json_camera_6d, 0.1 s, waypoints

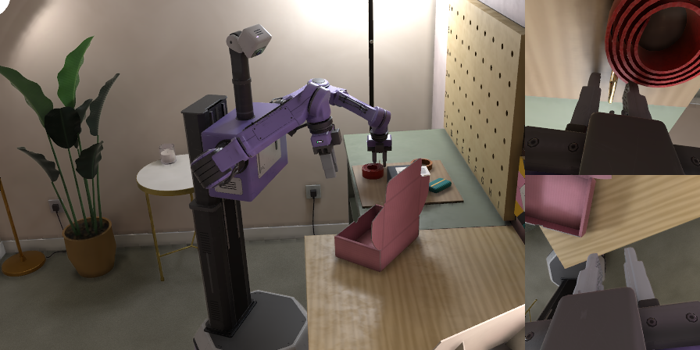R 191 -12 1687, 26 90 36, -24 42 -87, 28. L 473 -48 2463, 11 81 57, -99 1 17, 28. Base. Camera 1063, -8 -90 -42
{"right": {"position": [0.191, -0.012, 1.687], "rotation": [0.935, -0.136, -0.327, -0.244, 0.421, -0.874], "gripper": 0.028}, "left": {"position": [0.473, -0.048, 2.463], "rotation": [-0.132, 0.580, -0.804, -0.985, 0.014, 0.172], "gripper": 0.028}, "base": [0.000, 0.000, 0.000]}

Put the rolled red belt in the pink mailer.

{"right": {"position": [0.191, -0.012, 1.686], "rotation": [0.933, -0.138, -0.333, -0.249, 0.422, -0.872], "gripper": 0.028}, "left": {"position": [0.473, -0.049, 2.463], "rotation": [-0.132, 0.580, -0.804, -0.985, 0.015, 0.172], "gripper": 0.000}, "base": [0.000, 0.000, 0.001]}
